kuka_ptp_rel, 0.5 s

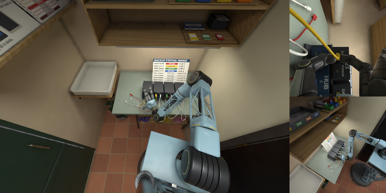R joints 2 88 28 118 -39 -94 -35, 601 390 105, 74 68 4, 1 -6 100, 4, tips 0 -16 156, 30 126 155, 0 11 159, -30 126 155. Torso joints 700. Base. Camera 6 223 999, 53 16 -83, 28 -96 0

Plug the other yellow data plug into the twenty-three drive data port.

PTP_REL {A1 -0.16, A2 0.26, A3 0.60, A4 0.13, A5 1.33, A6 -0.54, A7 -0.88}
GRIP(0.0)
